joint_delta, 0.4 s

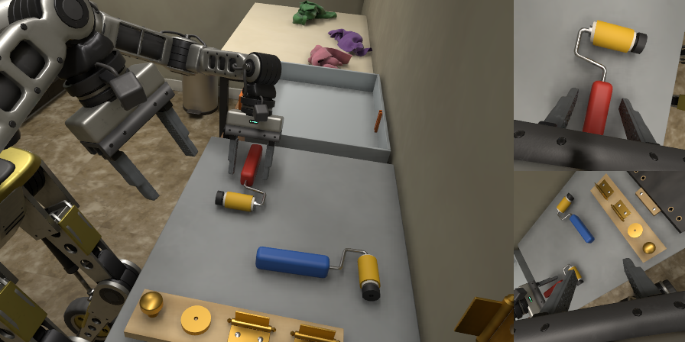R joints 93 42 -64 124 -99 101 104, 417 -122 1079, 47 12 -88, -36 -88 -31, 69. L joints 55 41 -50 94 -98 90 -47, 474 158 882, 0 -39 -92, -100 -1 0, 62. Torso joints 377. Base. Camera 587 -510 1395, -11 79 -60, 98 19 7

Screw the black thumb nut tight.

L567521532508557573518515 B500500500
